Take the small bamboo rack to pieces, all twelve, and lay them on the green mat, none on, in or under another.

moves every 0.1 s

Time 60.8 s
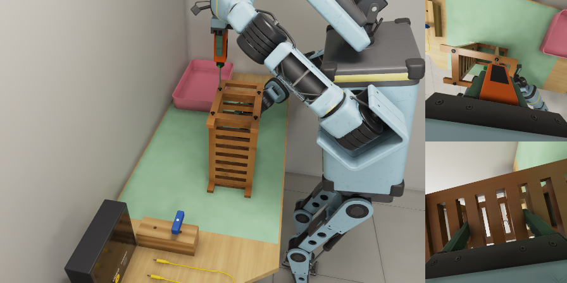C540 R527704519439500420500600500102e617684611 L509629524500600499520501598042e534588454

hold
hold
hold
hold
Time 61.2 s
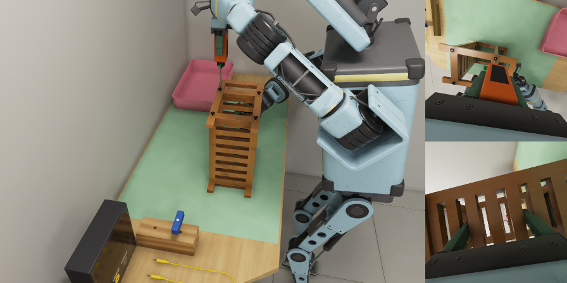C540 R527704519439500420500600500102e617684611 L509629525501600500520500598042e534588454

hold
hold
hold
L499506500
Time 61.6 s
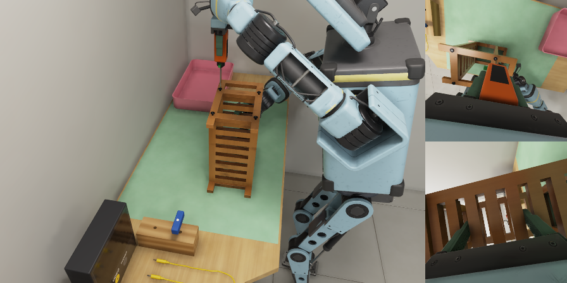C540 R527704519440500420500600500102e617684611 L509629525501600500520499598042e534588454

hold
hold
hold
hold
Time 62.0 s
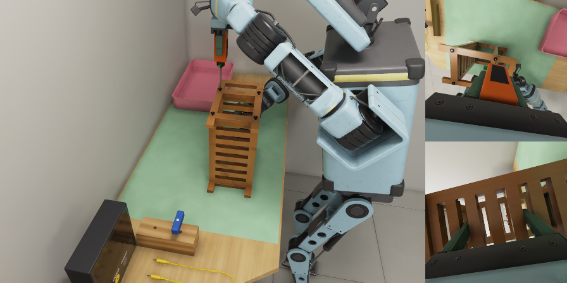C540 R527704519440500420500600500102e617684611 L509629525500600501520499598042e534588454

hold
hold
hold
hold
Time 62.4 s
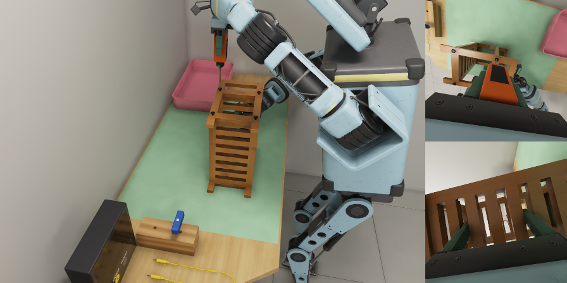C540 R527704519440500420500600500102e617684611 L509629524500600499520501598042e534588454

L500506501500500499500
hold
hold
hold
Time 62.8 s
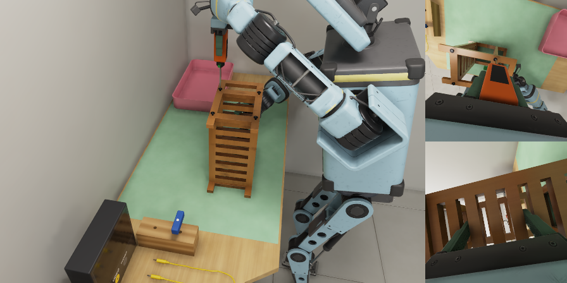C540 R527704519440500420500600500102e617684611 L509629525500600500520500598042e534588454

L501506500
R500498500500500500500
hold
hold
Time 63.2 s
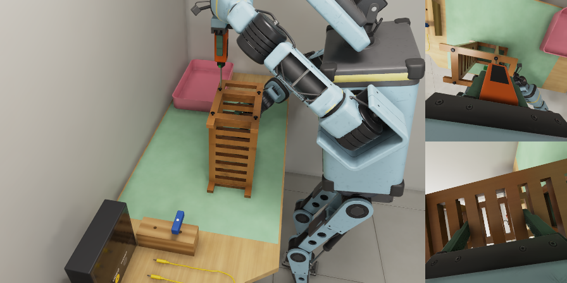C540 R527704519439500420500600500102e617684611 L509629525501600500520500598042e534588454

hold
hold
hold
hold
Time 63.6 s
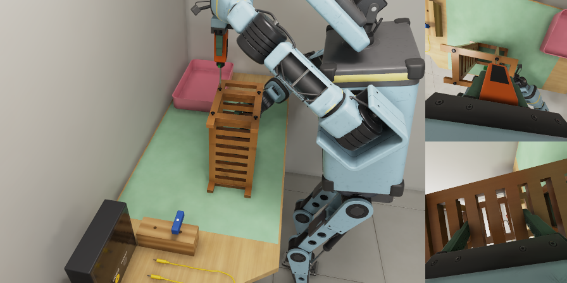C540 R527704519439500420500600500102e617684611 L509629525500600499520501598042e534588454

hold
hold
hold
hold
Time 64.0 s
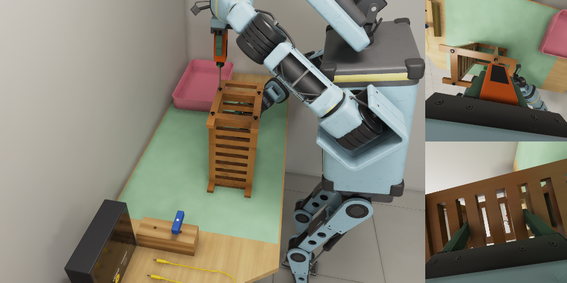C540 R527704519439500420500600500102e617684611 L509629525500600500520500598042e534588454

hold
hold
R500500500500500500510 L501503501
L502501500
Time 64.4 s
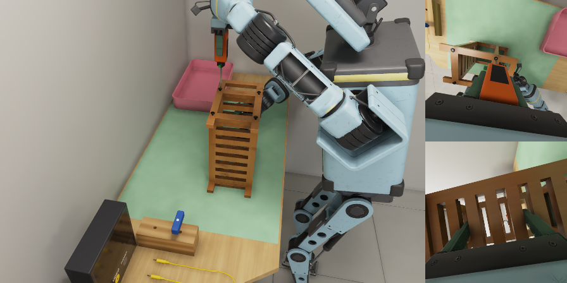C540 R527704519439500420500600500102e617684611 L510629525501600499520500598042e534588454

L502499499
R501500501 L502498499
R505502506 L501496500
R511507514 L501495500
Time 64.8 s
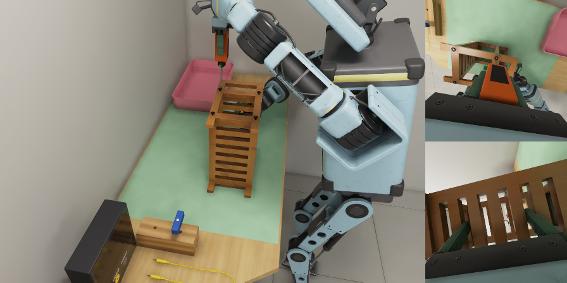C540 R528704520440500420500600500110e618684612 L510628524500600499520501598042e534587454

R520506526501499499500 L500491499
R528503536503499499500 L498485494
R532503541506498497500 L492482479
R533503542509498496460 L485484463
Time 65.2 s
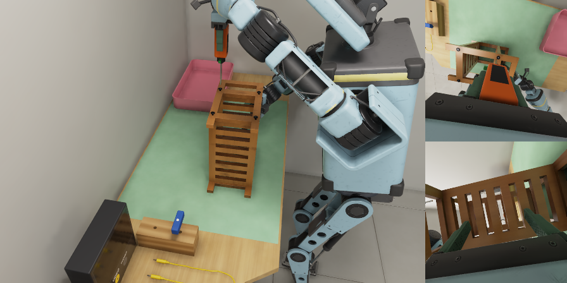C540 R538705534441505420502600504110e629673620 L509623521500600499520501598042e534585451

R532499540512497495460 L483486453
R530493537513496494460 L485489450e494493456
R521482525513496494466 L490494455e497494459
R512473513512496494500 L493499461e497498463
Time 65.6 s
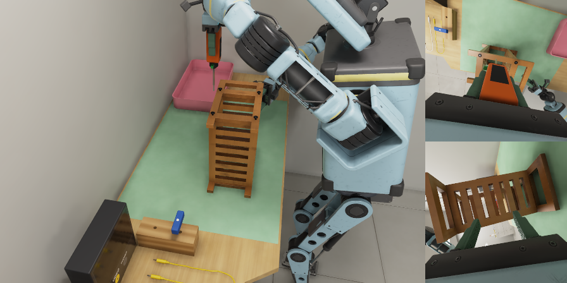C540 R550701549446524419509597523060e640652627 L503618500500600500520500598042e532583433

R506469506512497494500 L494502464
R502467504511497495500e509478503 L495502464
R501466502510497495500e505492500 L496501463e501502466
R502465500511497495500e503485501 L497502462e503503466
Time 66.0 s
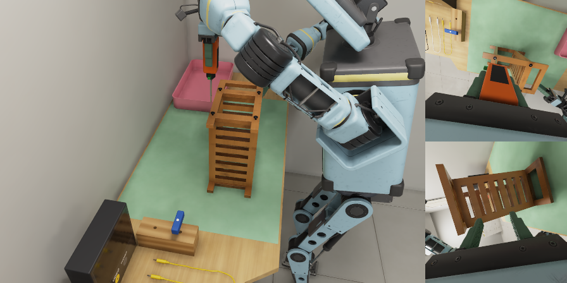C540 R552688551452541422515591539055e644642629 L501620484500600499520501598042e531584417

R501460499514497494500e500487502 L497500457e504505462
R499452498517496493500e485479501 L496499452e506505458
R496459494519495490500 L493507448e506512458
R490453488524494489500 L493504447e508513459
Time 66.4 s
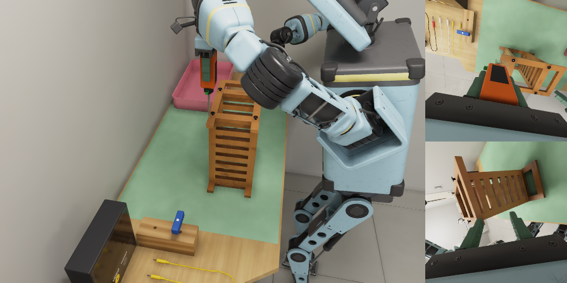C540 R552671550461561431520578559055e638635630 L499622464500600499520501598042e533588400

R484458481527494488500 L493500447e511512460
R480473474526494488500 L494504447e510516463
R476482468525493489500 L495501448e512515465
R474493465524494489500 L495504449e513515468
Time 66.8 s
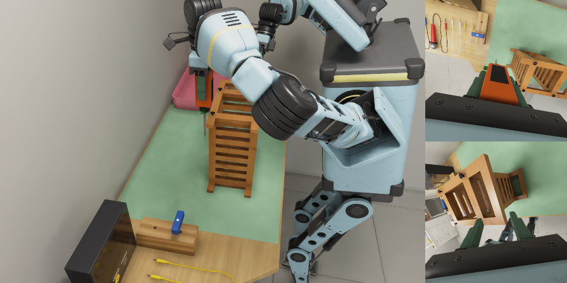C540 R543657540479589459523545586055e604619622 L497623441500600499520501598042e538594383

R472495464524494489500 L494502450
R472496464524494489500 L495502453
R475500467521494491500 L496502463
R480504473517495493500 L498500476
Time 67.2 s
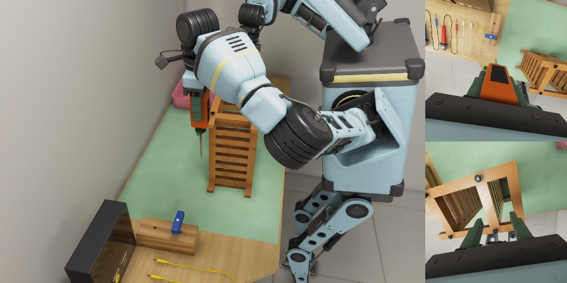C540 R531656525496599491520510598055e575605596 L495625421500600499520501598042e543601372

R489511486510497496500 L499499490
R496515496504499499500
R500512501
L501499502
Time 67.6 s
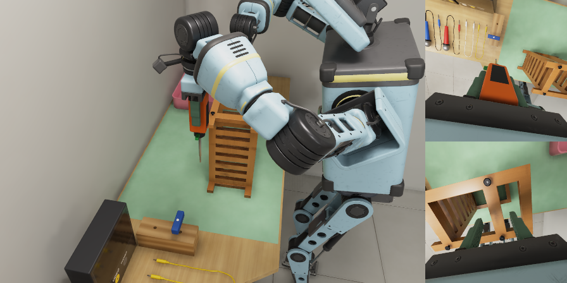C540 R528661522500600500517500598055e569605587 L495625419500600499520501598042e544602371

hold
hold
R500506500e500500500
R499512501e499503501
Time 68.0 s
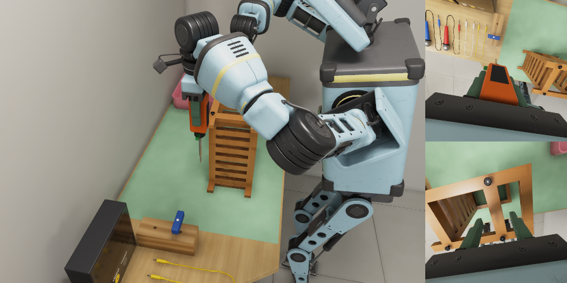C540 R529661521500600500517500599055e569605587 L495625419500600499520501598042e544602370

R499518500e497508501
R499521500499501500500e497510502
R499519499
R500514500500500500500
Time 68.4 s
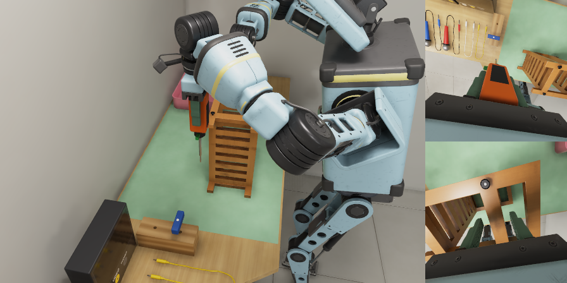C540 R528670521500600500518500598055e568608588 L495625419500600499520501598042e544602371

R500507500
R500502500
hold
R500500500500500500460
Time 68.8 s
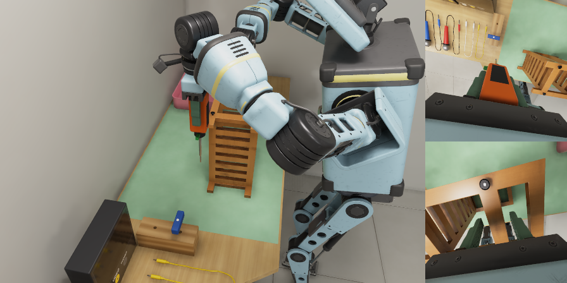C540 R528672521500600500518500598055e567609588 L495625419500600499520501598042e544602371

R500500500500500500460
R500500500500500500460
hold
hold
